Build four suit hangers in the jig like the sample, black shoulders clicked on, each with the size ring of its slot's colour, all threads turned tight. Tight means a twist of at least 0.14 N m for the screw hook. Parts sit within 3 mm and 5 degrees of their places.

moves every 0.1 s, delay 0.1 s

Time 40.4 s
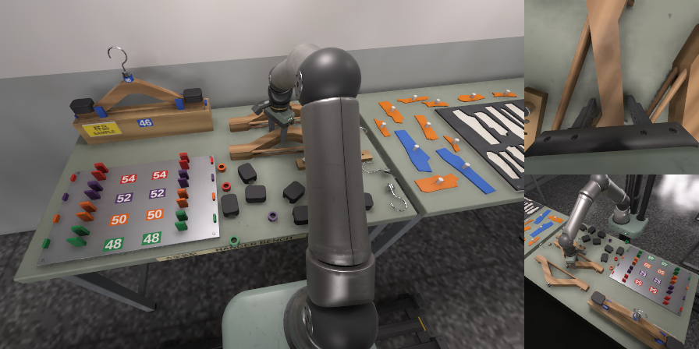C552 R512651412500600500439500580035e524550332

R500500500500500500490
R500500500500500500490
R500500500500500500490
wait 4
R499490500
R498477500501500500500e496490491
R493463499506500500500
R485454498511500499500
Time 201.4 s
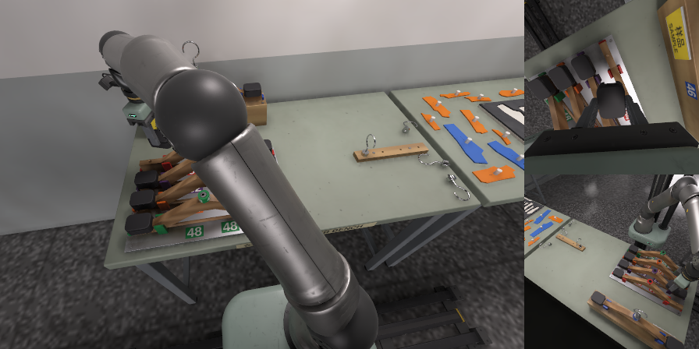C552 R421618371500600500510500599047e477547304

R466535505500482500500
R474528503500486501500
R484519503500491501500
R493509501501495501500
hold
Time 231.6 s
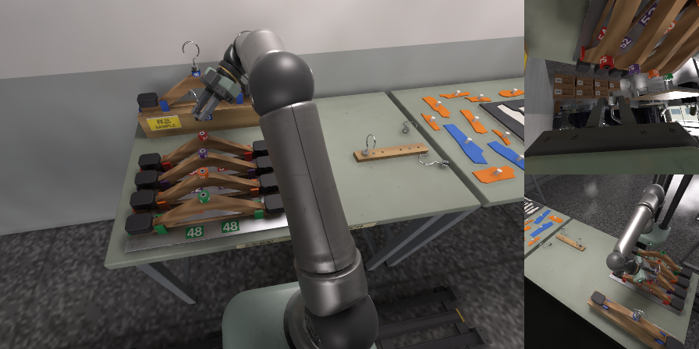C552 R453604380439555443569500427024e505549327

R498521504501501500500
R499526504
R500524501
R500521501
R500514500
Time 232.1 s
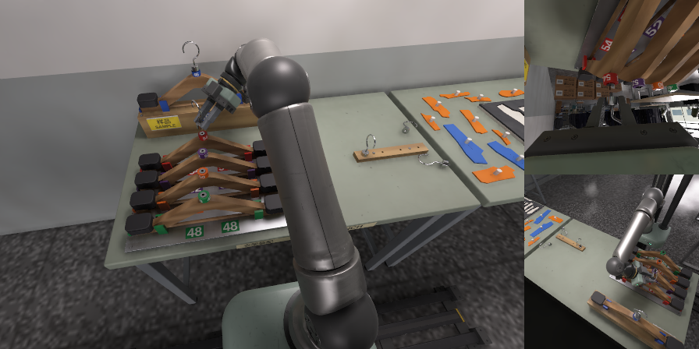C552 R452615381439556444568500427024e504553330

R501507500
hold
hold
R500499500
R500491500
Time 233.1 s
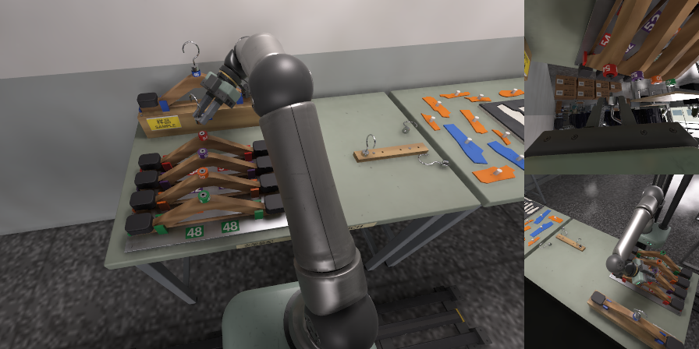C552 R452606381439556444568501427024e505550328

R500497500
hold
hold
R498510497500499501500e494503500
R496520495500498501500
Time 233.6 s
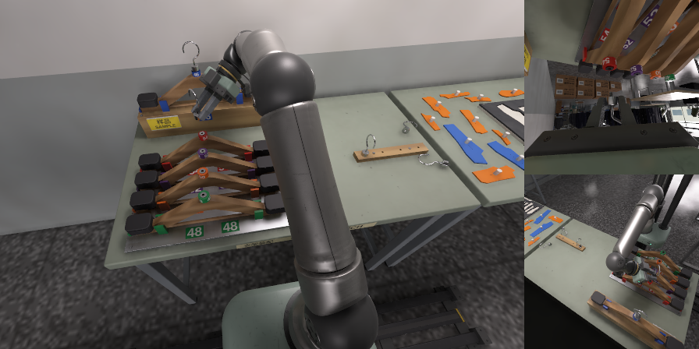C552 R452605380439556444568501427024e505550328

R496526496
R499525499
R500520500
R500513500
R500507500
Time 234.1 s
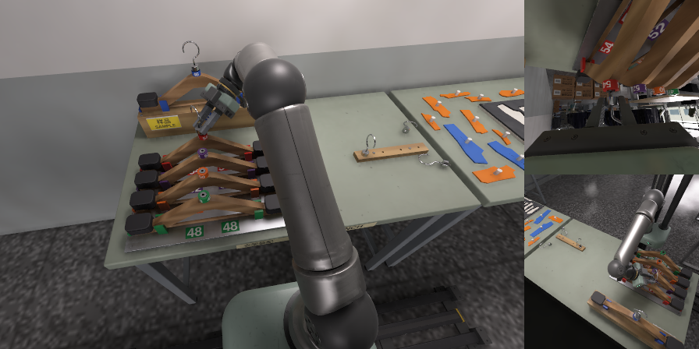C552 R451616380439555443569502428024e503553330

R500507500
hold
hold
R500499500
R500491500
R500480499
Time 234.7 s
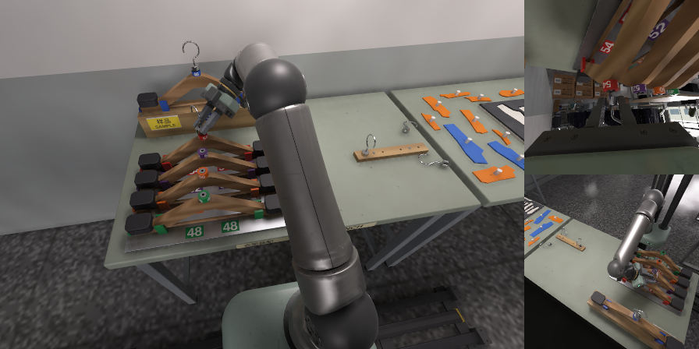C552 R451614379439555443569501428024e503552329

R500474499
R500477500
R500482500
R500490500
hold
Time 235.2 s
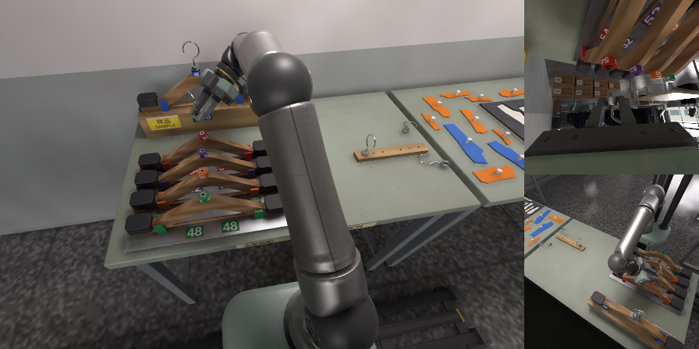C552 R451604379439556443569501428024e505549327

hold
hold
R502507502501501494500
R503514503502501489500
R501518502503501487500
R500518501503500487500
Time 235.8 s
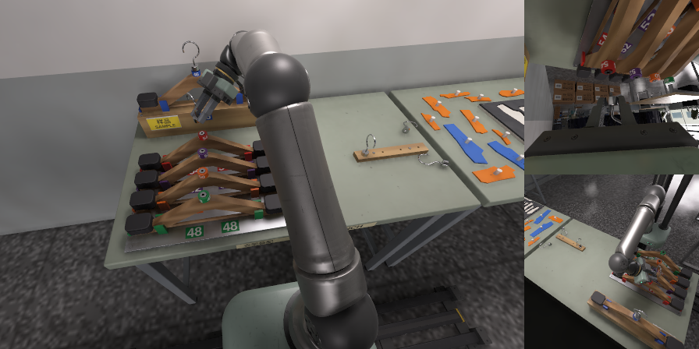C552 R452608380445563445568495427024e502550326

R499515500502500488500
R499512500502500490500
R500508500
R500506500
R500505500
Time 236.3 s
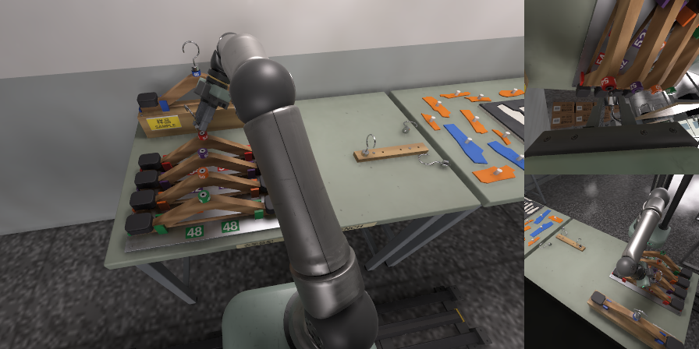C552 R452615380456573447567487427024e498551326

R499504499
R498502499
R498501500
R497501500
R497501500
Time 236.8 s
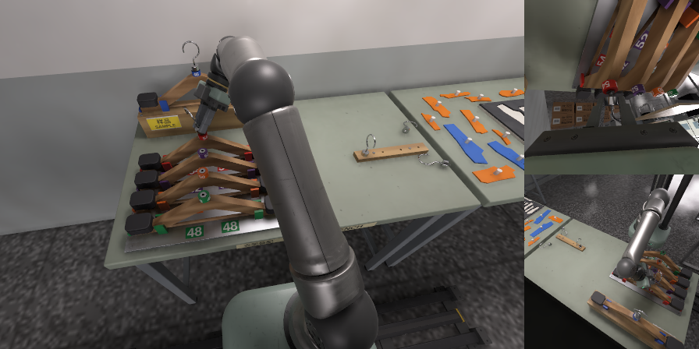C552 R451616380456573447567487427024e498552326

hold
R499501500499500502500
R500501500498500508500
R501501500498500514500
R502501500498500516500
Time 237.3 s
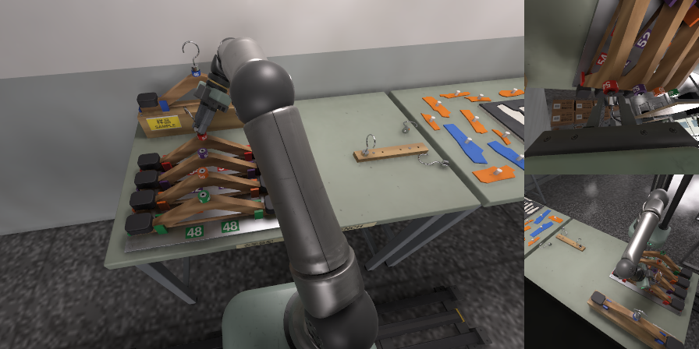C552 R451617380451568446568491427024e500552328

R503500500498500514500
R502501500498500509500
R502501500499500505500
hold
hold
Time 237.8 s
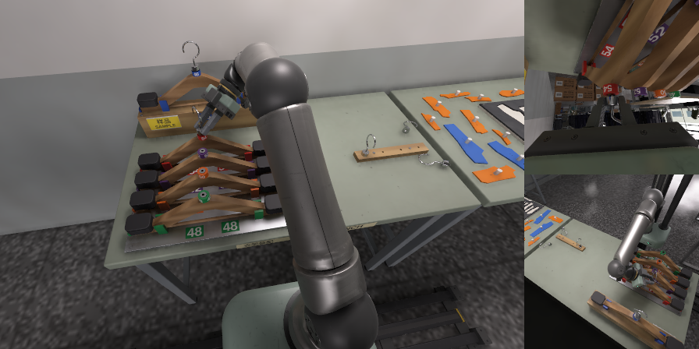C552 R452617380439556444568501427024e504553330

hold
R500499501500500501516
hold
hold
hold
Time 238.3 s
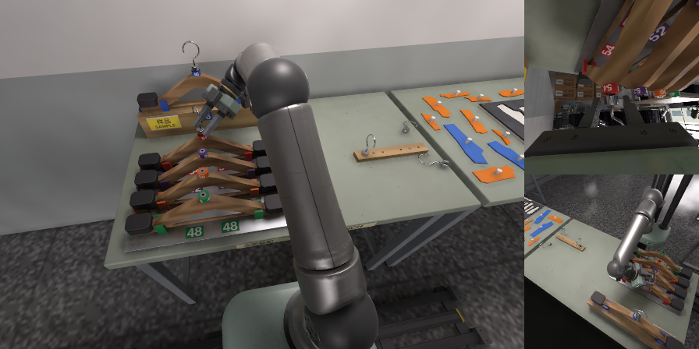C552 R452617380439556444568502427039e504553330

hold
hold
R506494505
R512487510501500500500
R517478514505499499500e504496498
R517469514511498497506
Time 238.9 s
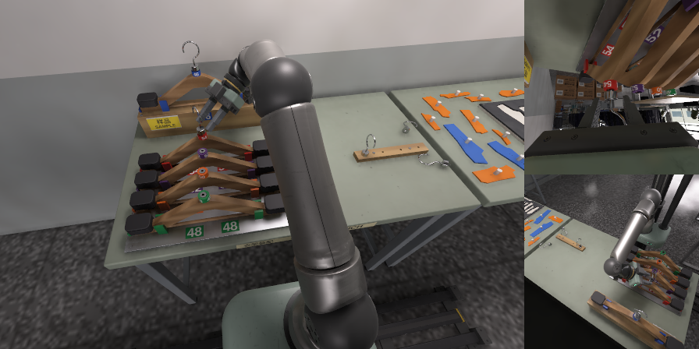C552 R456612384439558446569504427039e506552330

R514463511519496496500
R511463507525492496500
R505469502526486498500
R499478498525480500500
R495486495523476501500
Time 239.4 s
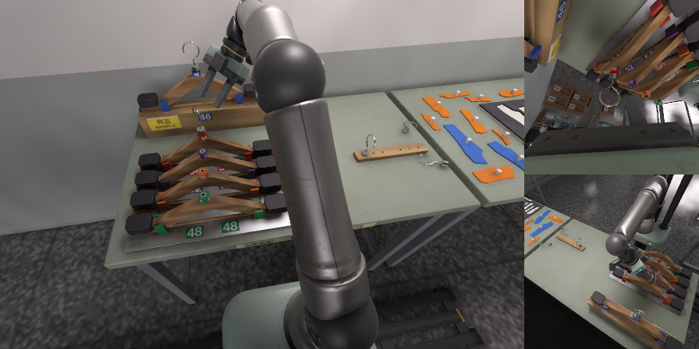C552 R461595387451579464582528450045e507542319

R492490493521474502500
R491493493518473502500
R491494492517473502500
R491495493517473500500
R492497493517473497500
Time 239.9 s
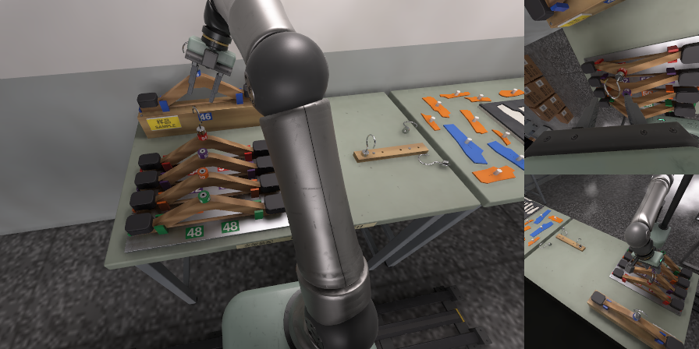C552 R456590383465590473592539509045e505537313

R493501495517474494500
R494503496517475491500
R495505497517476488500
R496508499516477487500
R497513499513482488500
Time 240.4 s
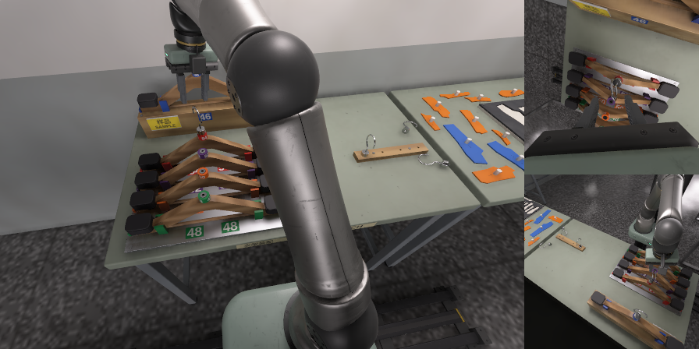C552 R453592381491599493579512560045e500535305

R498517499508487491500
R499520500504493495500
R500520501501498498460
R500512500500500500460
R500504499500501500471
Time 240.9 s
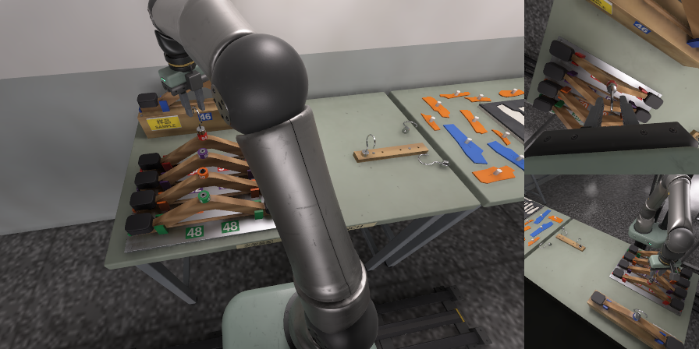C552 R453601381500600500572500569005e498535303

R500500499
R500499500500498500500
R500498500500491500500e498501499
R500496500500486500500
R499496500500488500500
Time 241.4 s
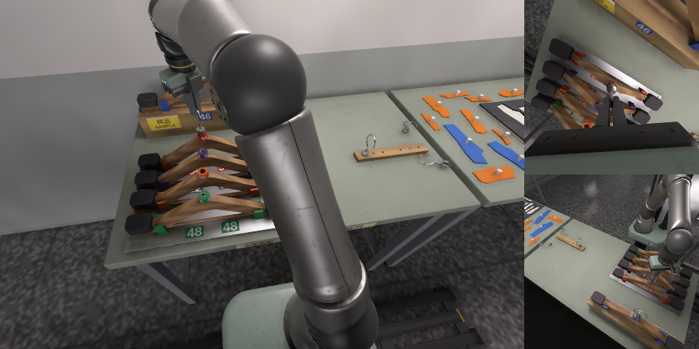C552 R453601381500600500566500575006e497535303

hold
hold
hold
R501500500500480500500
R501500500500460500500
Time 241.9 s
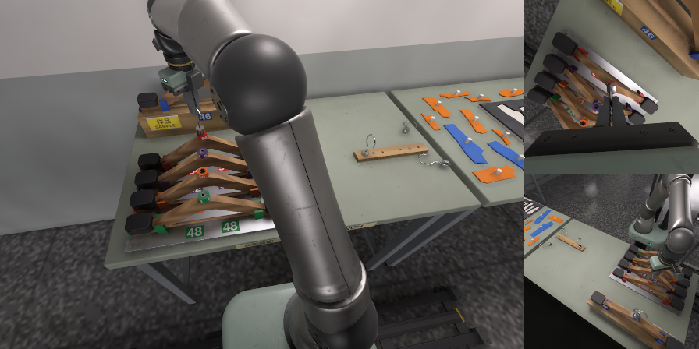C552 R452600381500600500552500585004e498535303

R501500500500454501500
R500500500500454500500
R500500500500453500500
R499500500500453500500
R500500500500453500500
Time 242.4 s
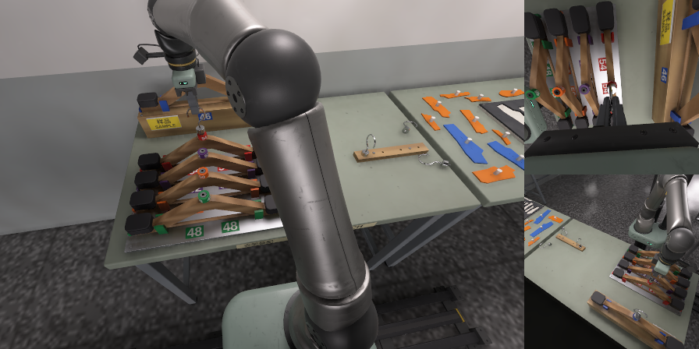C552 R452600381500600500467500594004e502534306

R500500500500459500500
R500500500500488500500
R500500500500520500500
R500500500500534500500
R500500500500534500500
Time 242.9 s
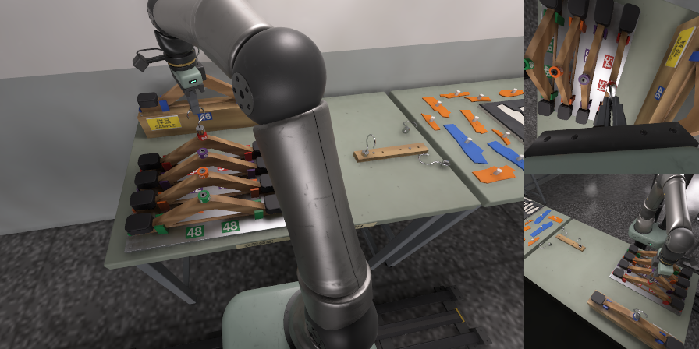C552 R452600381500600500462500592004e502534306

R500502500500521500500
R500505500500508500500
hold
R500502500
hold
hold
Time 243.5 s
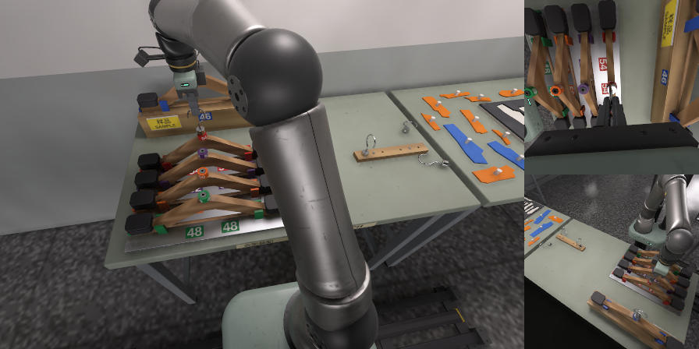C552 R452601381500600500481500598004e502534306

R500502500500523500500e494500496
R500502500500548500500
R500502500500557500500
R500502500500557500500
R500502500499558500500
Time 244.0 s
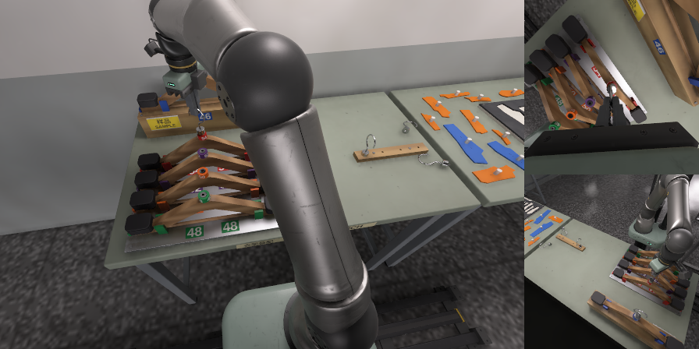C552 R452601381500600500555500584004e498534303

R500502500499558500500
R500502500500558500500
R500502500500558500500
R500502501500558500500
R501502501500557500500e487503494
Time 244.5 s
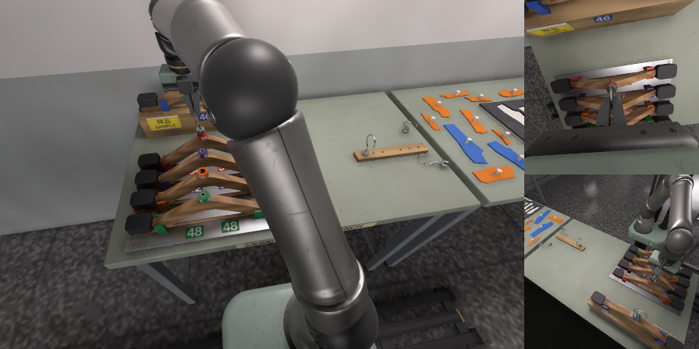C552 R452601381499600500599501490004e494535301

R501502500500558499500
R501502500500558499500
R501502500500558500500
R501502500500558500500
R501502501500557500500
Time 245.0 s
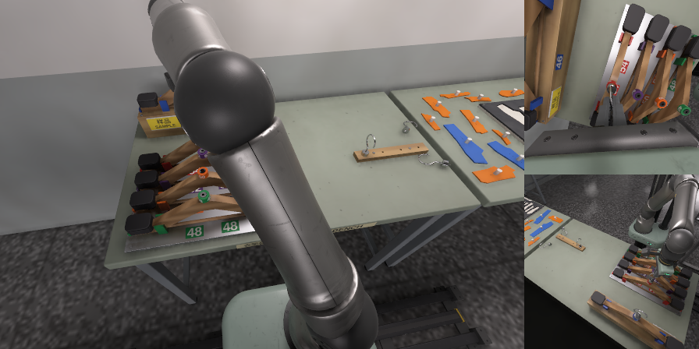C552 R452601381500600501537501407004e488537298

R500502501500557500500
R500502500500558500500
R500502500500558500500
R501502500500558500500e485507495
R500502500500554500522
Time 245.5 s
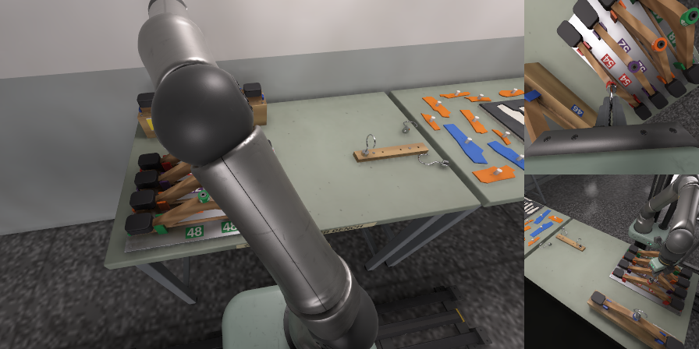C552 R452601381500600500435500424004e482539295

R500502500500533500500
R500502500500512500500
hold
R500500500500496499536
R500500500500475499500
